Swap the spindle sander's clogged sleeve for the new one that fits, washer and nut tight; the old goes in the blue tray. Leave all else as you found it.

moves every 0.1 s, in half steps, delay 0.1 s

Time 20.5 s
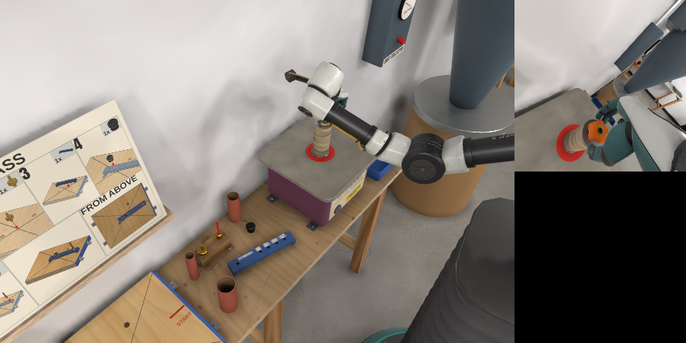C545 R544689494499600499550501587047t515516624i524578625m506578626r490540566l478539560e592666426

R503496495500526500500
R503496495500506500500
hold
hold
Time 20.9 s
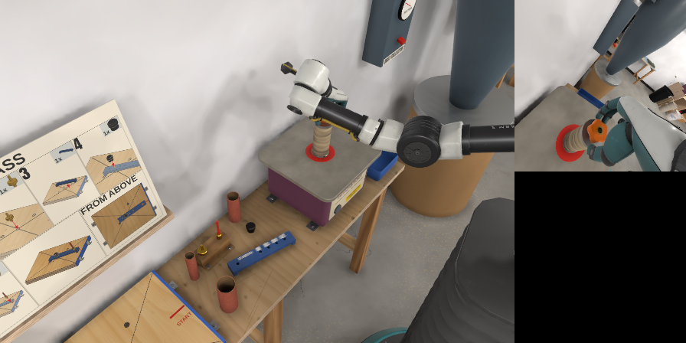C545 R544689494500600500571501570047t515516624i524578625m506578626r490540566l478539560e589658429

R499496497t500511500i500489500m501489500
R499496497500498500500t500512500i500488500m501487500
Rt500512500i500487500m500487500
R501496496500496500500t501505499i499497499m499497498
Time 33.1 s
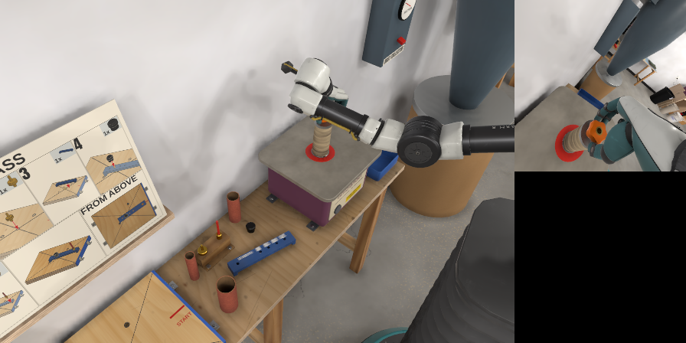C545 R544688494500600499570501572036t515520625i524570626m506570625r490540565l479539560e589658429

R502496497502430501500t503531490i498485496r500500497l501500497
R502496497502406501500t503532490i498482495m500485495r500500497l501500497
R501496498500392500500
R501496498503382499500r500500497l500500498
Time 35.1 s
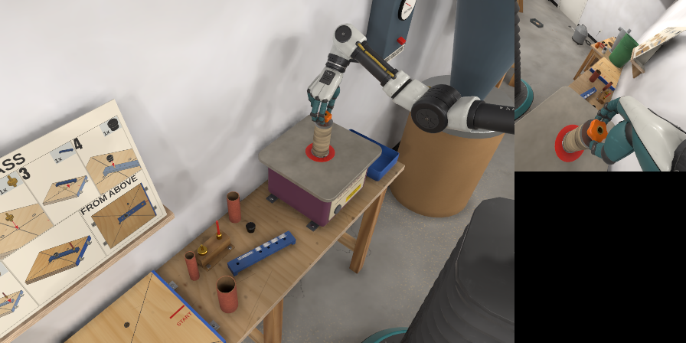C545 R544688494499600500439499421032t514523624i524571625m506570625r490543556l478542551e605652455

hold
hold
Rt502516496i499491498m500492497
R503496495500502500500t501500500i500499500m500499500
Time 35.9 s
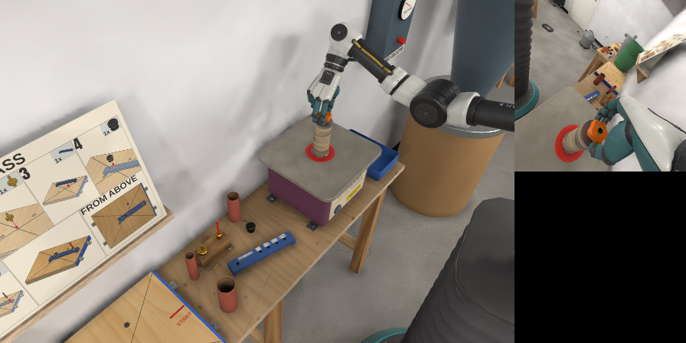C545 R544688494499600500441499419039t513519624i524574626m506573625r490543556l478542551e604651455

R503496495500562500500t501497500i500503500m500504500r500499505l500499504
R501494496500570500500t501500500r500499503l501499503
R501496496500590500500m501499500r500501505l501500506
R499498497500610500500
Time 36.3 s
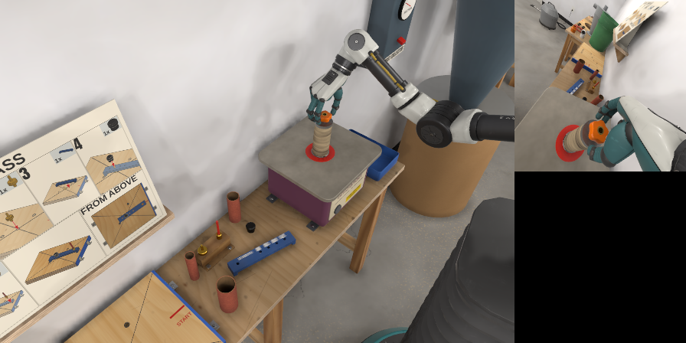C545 R544688494500600500412500452048t514515624i524578626m506579625r490541561l478540555e611666453

R501498496499620502500
R501496496499624502500r500500502
R501496496498622499500
R498496496498622499500r500499501
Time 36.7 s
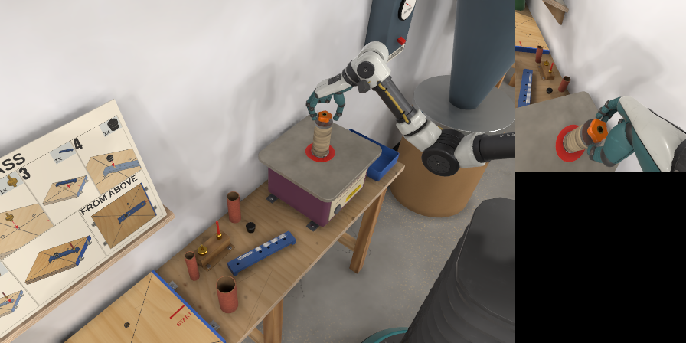C545 R544688494499600499405499530047t515516624i524578626m507578625r490541565l479539559e615681442

R498498496499622497500r500499501
R499498497501624498500
R501496496501622498500
R501496496499622497500
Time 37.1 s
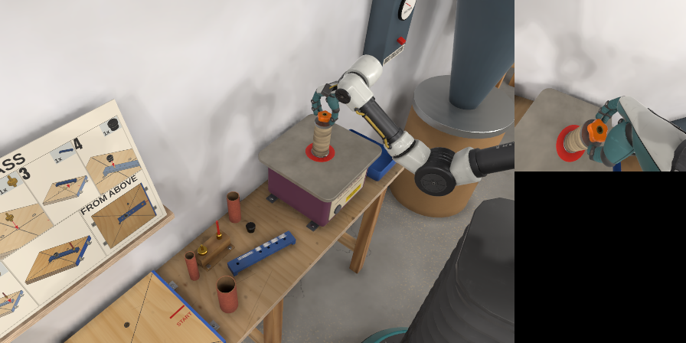C545 R544688494498600499458500591047t515516624i524578626m507578625r490540566l479539559e606682427

R498496496499622497500
R498496496501618496500
R499496497501608496500
R499496497499596497500
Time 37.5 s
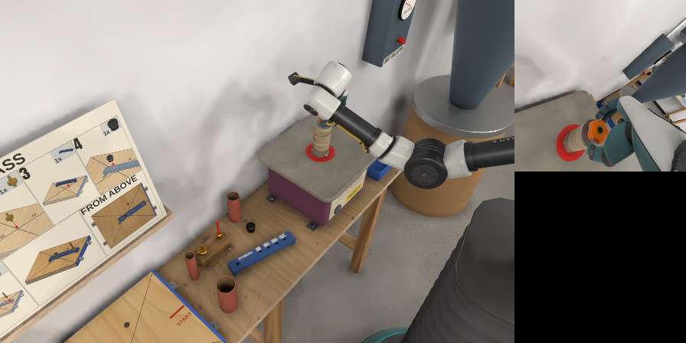C545 R544688494499600499537501593047t515516624i524578626m507578625r490540566l479539559e595672424

R501494498500572500500
R502494497500540500500
hold
hold
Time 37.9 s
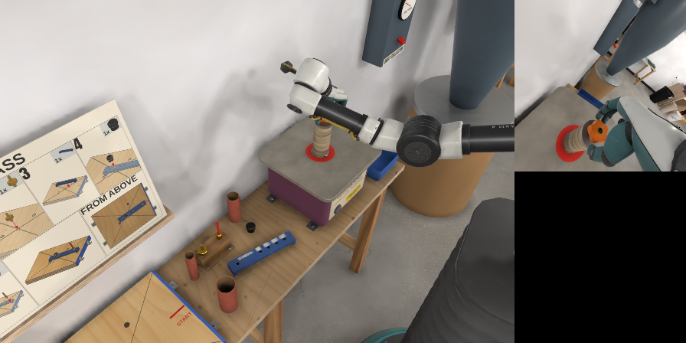C545 R544688494500600500571501570047t515516624i524578626m507578625r490540566l479539559e589658429

hold
Rt500506500i500493500m500494500
R502496497500498500500t500512500i500487500m500488500
R502496497i500487500m500488500
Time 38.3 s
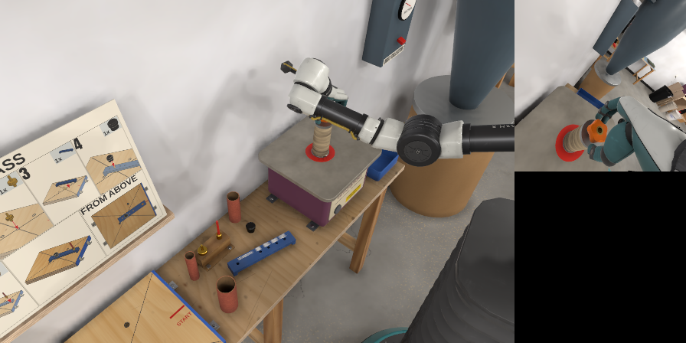C545 R544688494500600499571501570041t515518624i524574626m507575625r490540566l479539559e589657429

R502496497500496500500t500501500i500497500m500495500
R501498496500496500500t501512497i498495498m499496497r500500499l500500499
R499498494500490500500t502525493i498490496m499491495r500500497l500500497
R499496494502462501500t503534489i498485495m499487494
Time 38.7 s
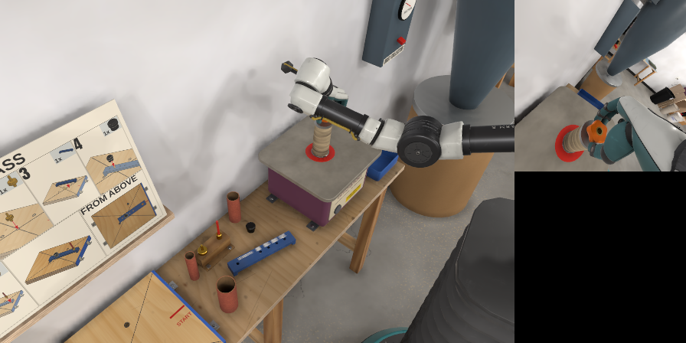C545 R544688494499600499570501572035t515521624i524570626m506570625r490540565l479539559e589658429

R501496496502430501500t502531490r500500497
R502496497502404501500t502532489i498482495m500484494r500500497l501501498
R502496497500390500500l501501498
R502496497503382499500r500500497l501501498
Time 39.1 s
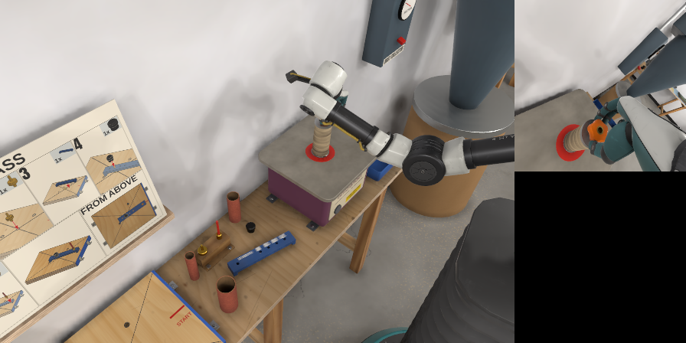C545 R544688494499600499528501596033t515523624i524570625m507571625r490540561l479540556e594670425

R502496497503378499500r500500497l500500498
R502496497502378501500
R502496497502378501500r500501497l500500498
R502496497502378501500
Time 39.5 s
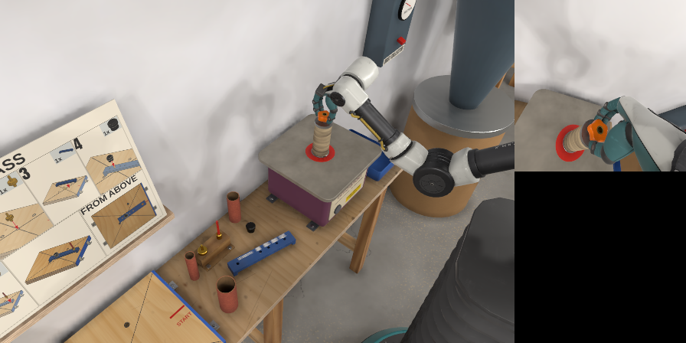C545 R544688494500600499449500586033t515523624i525570625m507571625r490540559l479540553e604681425

R501496496500378500500
R501496496500376500500t502531490r499501499l500501499
R501496496500374500500
R502496497499376502500
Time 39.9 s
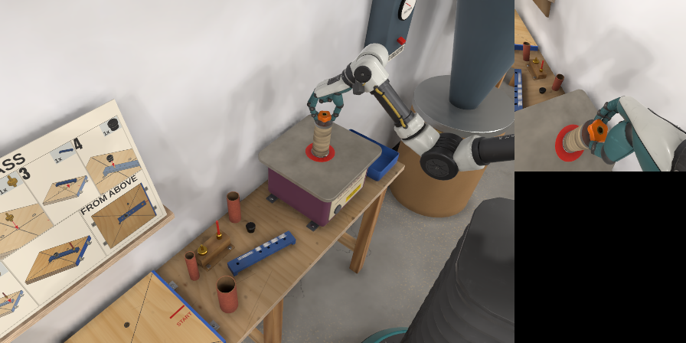C545 R544688494500600501402500521033t514523624i525570625m507571625r490541557l478541552e614682439

R502496497497380501500r500502499
R502496497497392501500
R502496497497412501500
R502496497499432502500
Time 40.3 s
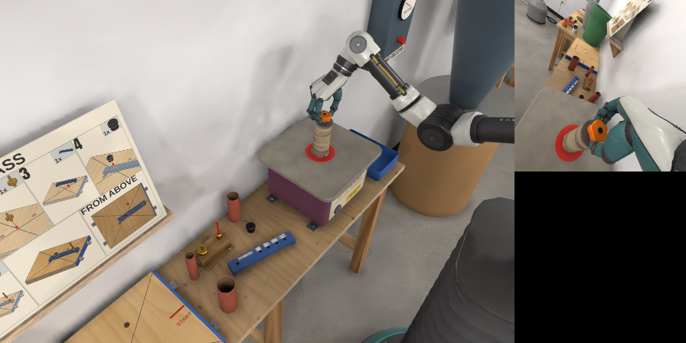C545 R544688494500600500416500446033t514523624i525570625m507571625r490543556l478542551e612668452

R502496497500442500500
R502496497500446500500
R502496497500464500500
hold
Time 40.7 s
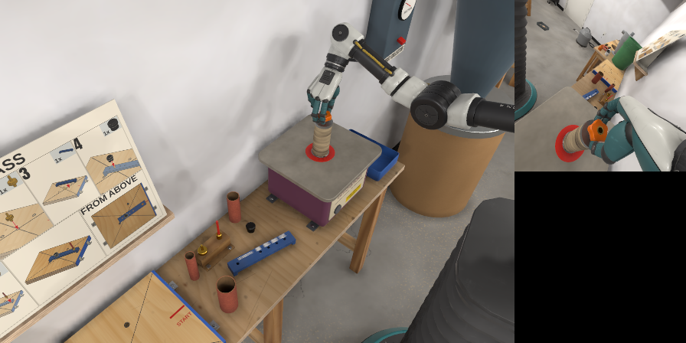C545 R544688494500600499442500418033t514523624i525570625m507571625r490543556l478542551e605652455

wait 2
Rt502516496i498491498m499491497
Rt501500500i500499500m500499500
R503496495500504500500t500498500i500502500m500502500
R502496497500510500500t500496500i500504500m500504500
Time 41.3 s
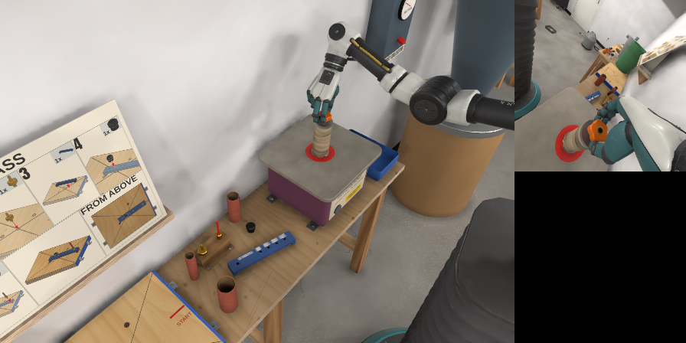C545 R544688494500600500444500417035t514521624i525571626m507572625r490543556l478542551e603648455

R502496497500530500500t500493500i500507500m500507500r500499502l500499502
R501496496500548500500t501494500i499507500m500507500r500497503l500499504
R502498494500560500500t501497500i499503500m500503500r500499505l500499503
R502496494499570502500t501500500r500499503l501499505
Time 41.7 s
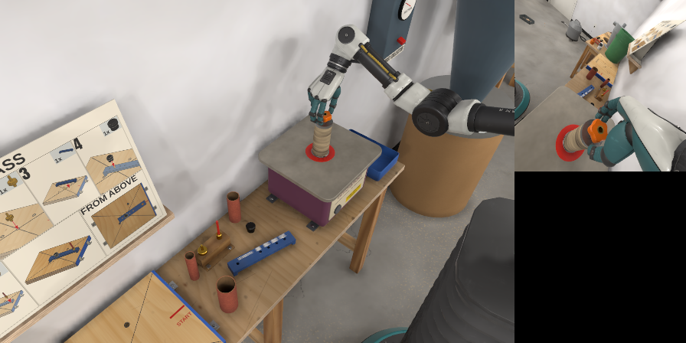C545 R544688494500600500427500432049t514515624i524578626m507579625r490541558l478541554e607657454

R501496496500592500500m500498500r500501505
R501498496500610500500t500501500r500499505l501499504
R499496494500620500500l500500502
R501496496499622502500r500499503l500500501
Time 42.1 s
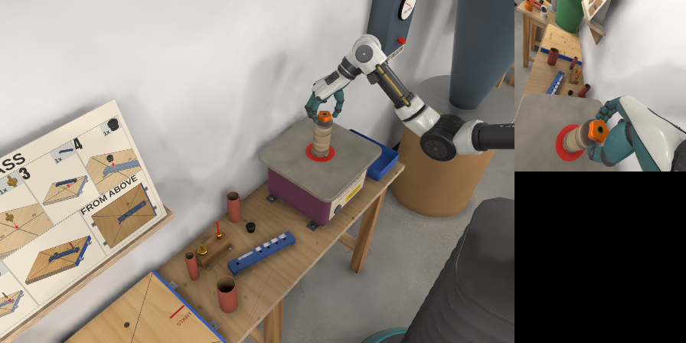C545 R544688494500600500401500489047t515515624i524578626m507578625r490541564l479539559e615674449

R501496496500624500500
R499498497500622500500
R499496497501622498500
R499498497499622497500
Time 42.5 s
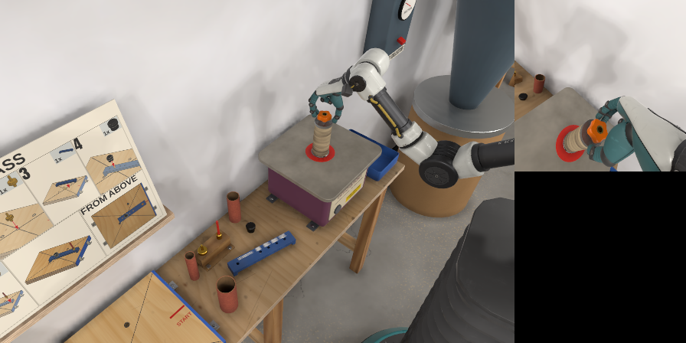C545 R544688494499600499424499565047t515516624i524578626m507578625r490540566l479539559e611683434

R501496496499624497500
R501496496499622497500
R498496496499622497500
R498496496499618497500
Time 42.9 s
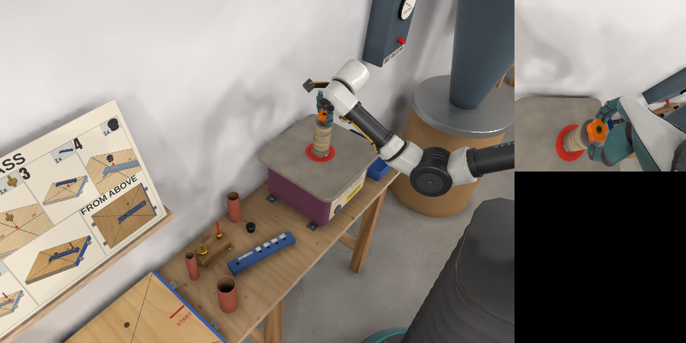C545 R544688494498600499498501600047t515516624i524578626m507578625r490540566l479539559e600679424

R499496497501608496500
R499496497501598498500
R501494496501574498500
R502494497500540500500
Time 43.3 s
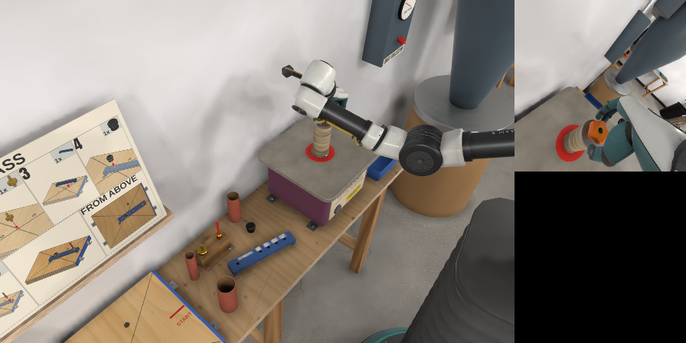C545 R544688494499600500563501577047t515516624i524578626m507578625r490540566l479539559e591663427

hold
hold
R501496496500500500500
hold
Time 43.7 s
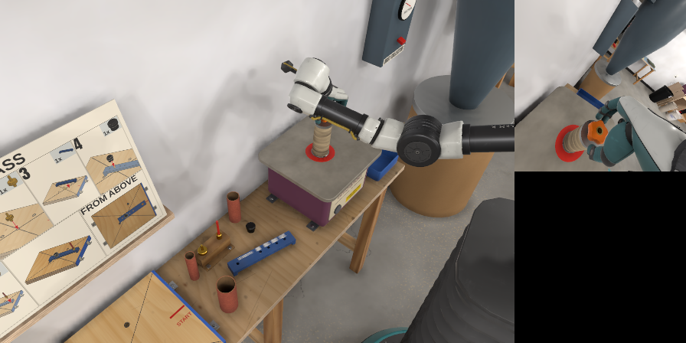C545 R544688494499600500571501570047t515516624i524578626m507578625r490540566l479539559e589658429

hold
R499496497500498500500t500506500i500494500m500494500
Rt500512500i500488500m500488500
R502496497500498500500i500487500m500488500
R502496497500496500500t500504500i500495500m500495500
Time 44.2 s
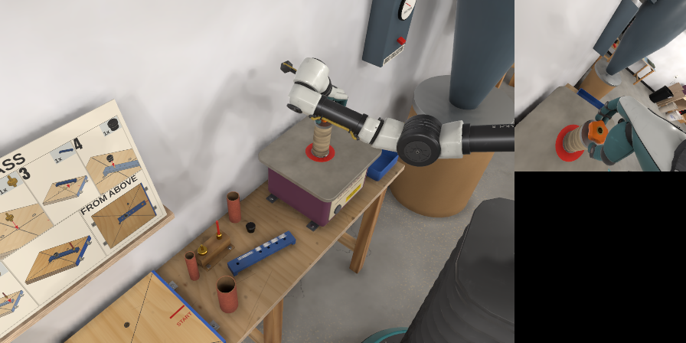C545 R544688494500600500571501570037t515520624i524573626m507572626r490540566l479539559e589657429

Rt501511497i499495498m499495497r500500499
R499498494500490500500t502525493i498490496m499491495r500500497l500500497
R501496496502462501500t503534489i498485495m499486494l501500497
R501496496502430501500t502531489i498484495r500500497
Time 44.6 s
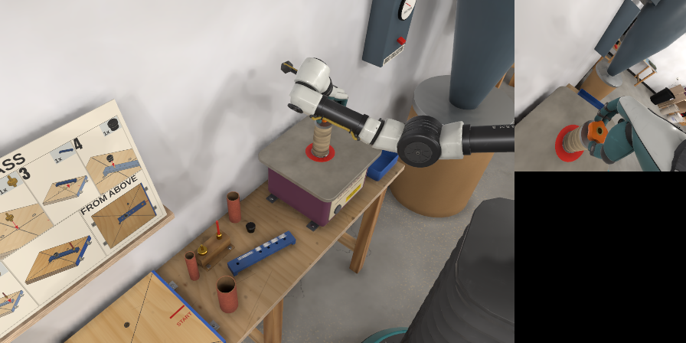C545 R544688494500600499569501573034t516522624i524571626m506570625r490540565l478540559e589658428

R502496497502406501500t502532489i498482495m500484494r500500497l501501498
R502496497500392500500i498481495l500500498
R502496497503382499500r500500497l500500498
R502496497503378499500r500500497l500500498
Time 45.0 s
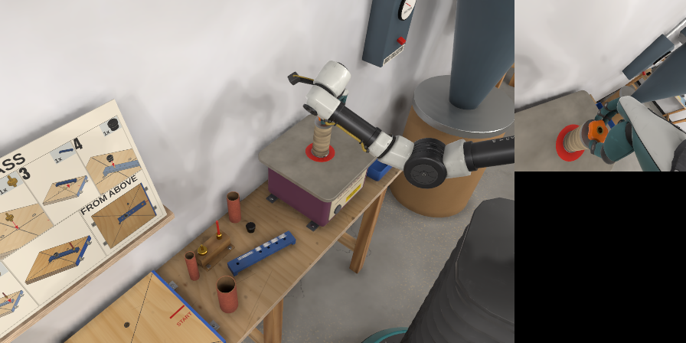C545 R544688494499600499519501598033t515523624i524571625m506570625r490540561l479540555e596673424

R502496497502378501500
R502496497500376500500r500501497l500501498
R502496497502376501500
R501496496502376501500
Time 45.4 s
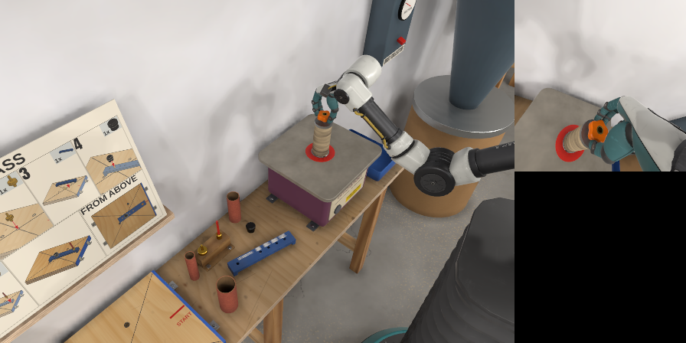C545 R544688494500600499441500581033t515523624i525571626m507571625r490540558l479540553e606683428

R501496496500378500500r500501499l500501499
R501496496500376500500
R502496497498378499500
R502496497497380501500t504531489r499501499
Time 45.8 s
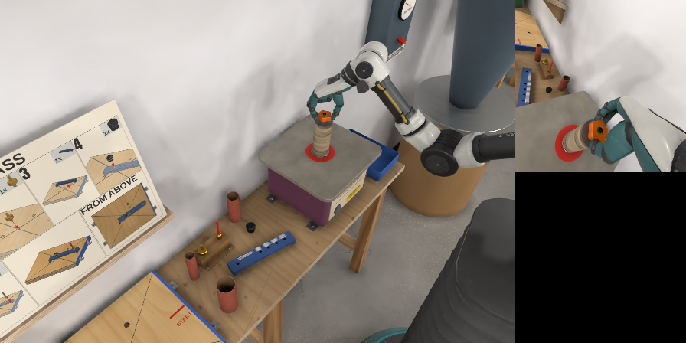C545 R544688494500600501401500510033t514523624i525571625m507571625r490541557l478542551e615679444

R502496497497388501500
R502496497499410502500
R502496497500430500500
R502496497500442500500
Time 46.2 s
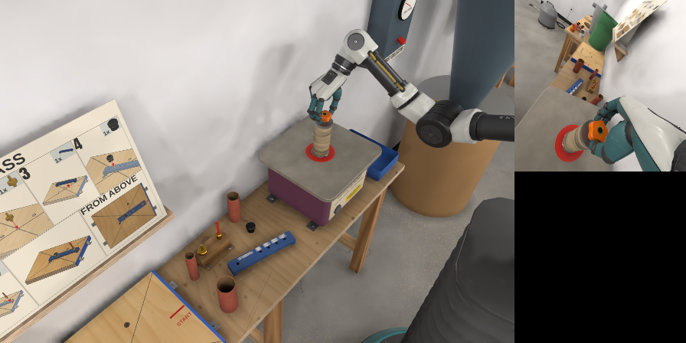C545 R544688494500600500419500441033t514523624i525571625m507570625r490542556l478542551e610663453

R502496497500448500500
R503496495500464500500
hold
hold
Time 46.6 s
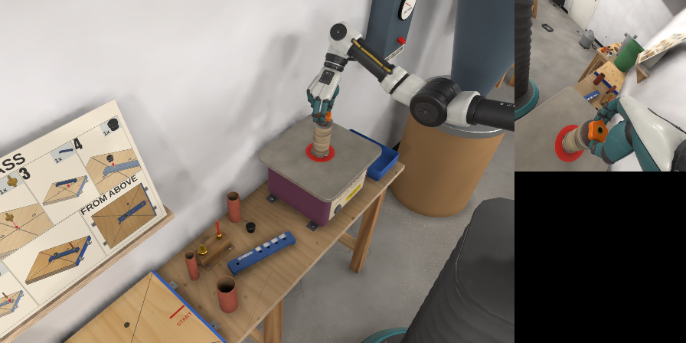C545 R544688494500600500444500417033t515523624i525571625m507570625r490542556l478542551e603649455

hold
Rt502516496i498490498m500492497
R503496495500502500500t501500500i500499500m500499500
R503496495500506500500t500498500i500502500m500502500
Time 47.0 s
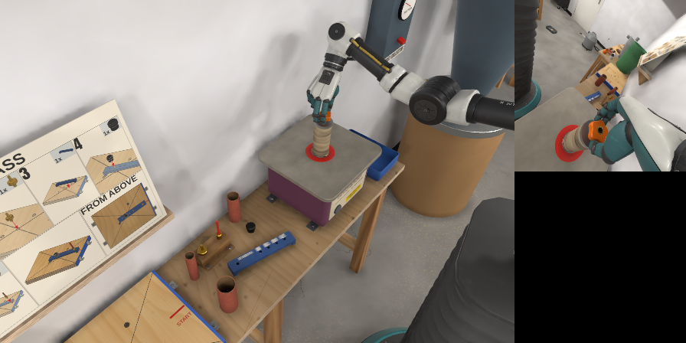C545 R544688494500600500445500416034t514522624i524571626m507571625r490542556l478542551e603648455

R502496497500512500500t500496500i500504500m500504500
R502496497500530500500t501493500i500507500m500507500r500499502l500499501
R502496497500548500500t501494500m500507500r501497503l500500503
R503496495500560500500t501497500i499503500m500503500r500499506l500499503
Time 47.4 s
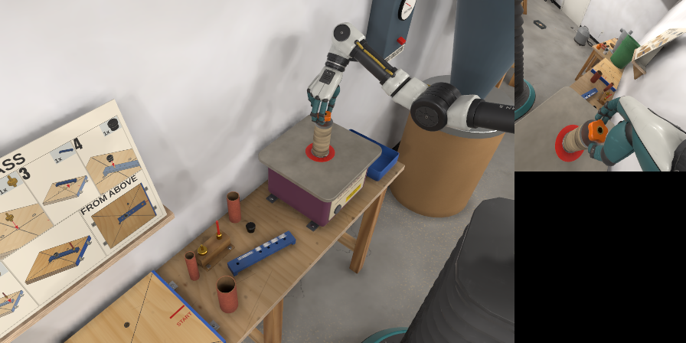C545 R544688494500600500434500425045t515517624i524577626m507577625r490541557l478541552e605653455

R501496496499570502500l501497504
R501496496500590500500t500501500r500500503l501498505
R501498496500610500500i500499500r500500502l500500503
R499496494500620500500r500500502l500501503
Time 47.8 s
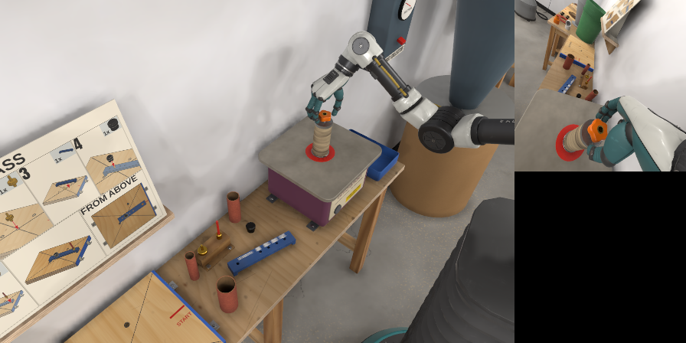C545 R544688494500600500405500469048t515515624i524578626m507578625r490540562l479539557e613669452

R499496494499624502500r500500502l500500502
R501496496500622500500r500500502
R499498497500622500500r500500502
R499498497501622498500l501500500
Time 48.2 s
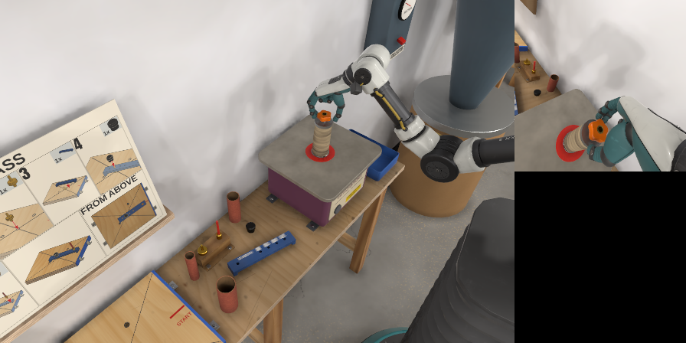C545 R544688494499600499413500549047t515516624i524578626m507578625r490540565l478539559e613682438

R499498497499622497500
R501496496499624497500
R499496497499624497500
R498496496499624497500
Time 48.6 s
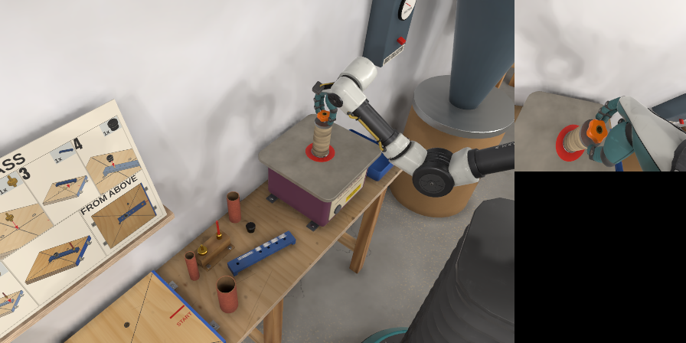C545 R544688494498600499477501597047t515516624i524578626m507578625r490540566l479539559e603681425

R498496496499620497500
R501496496499608497500
R499494497499598497500
R502494497501572498500
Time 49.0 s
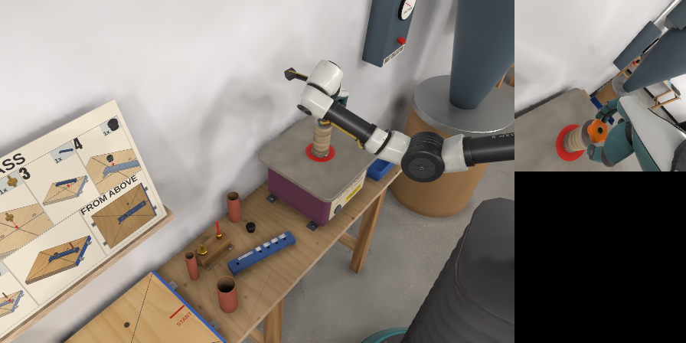C545 R544688494499600499552501586047t515516624i524578626m507578625r490540566l479539559e593668425

R502494497501538498500
R503496495500512500500
hold
R499496497
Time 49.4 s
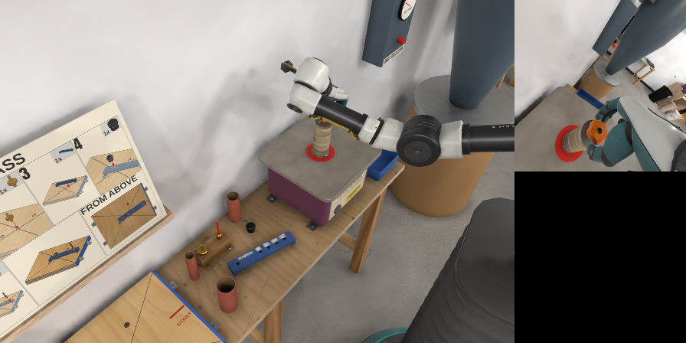C545 R544688494500600500572501570047t515516624i524578626m507578625r490540566l479539559e589657429

R499498497
hold
Rt500506500i500493500m500494500
Rt500512500i500487500m500488500
R501496496500498500500i500487500m500488500
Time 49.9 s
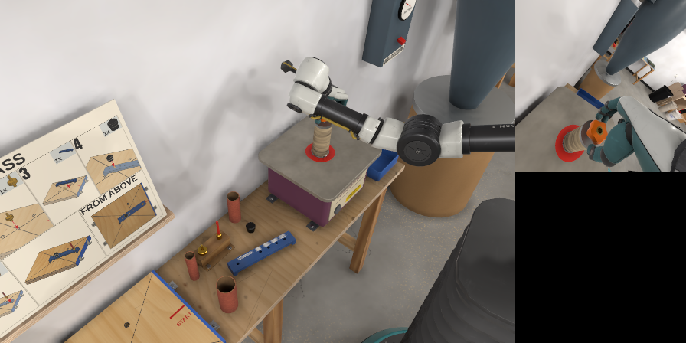C545 R544688494499600500571501570045t515517624i524576626m507577625r490540566l479539559e589657429

Rt500498500i500496500
R501496496500496500500t501511498i499493498m499496498r500500499l500500499
R501498496500496500500t502524493i498488495m499491495r500500497l500500497
R499498494500490500500t503535489i498484495m499488494
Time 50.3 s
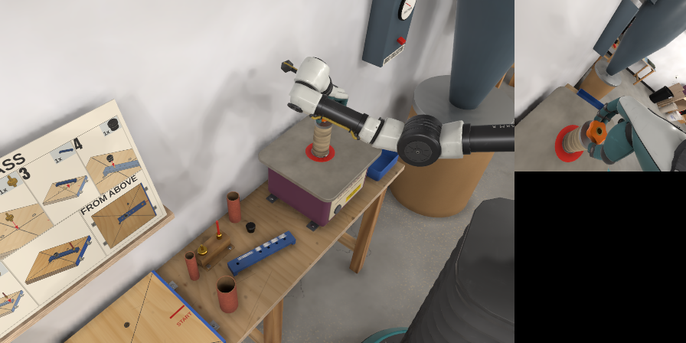C545 R544688494500600499570501571036t515519625i524569626m507569626r490540566l479539559e589658429

R501496496502462501500t503533489i498483495r500500497
R502494497502430501500t502525493i498485496m500489496r500500497l501501498
R502496497502406501500t503526493i498484496m500488496l501501498
R501496498500392500500t502524493m500489496r500500497l501501498
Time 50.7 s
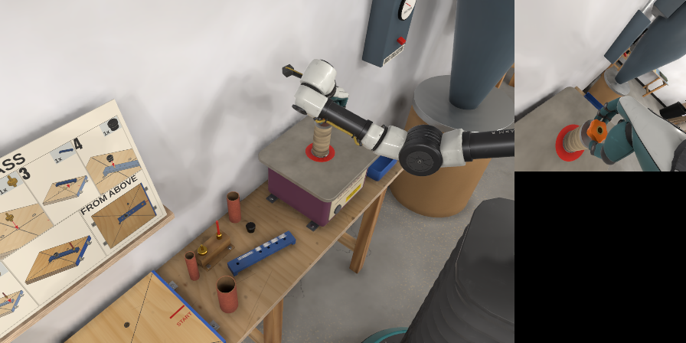C545 R544688494499600499552501586033t515522624i524570626m506570625r490540562l479540556e592666426

R501496496503382499500t502528492i497483496m500487496r500500497l500500498
R501496496503378499500t503531490i497481495m500486495l500500498
R501496496502378501500t503532489i497480494m499485494r500501497l500500498
R501496496500378500500l500501498
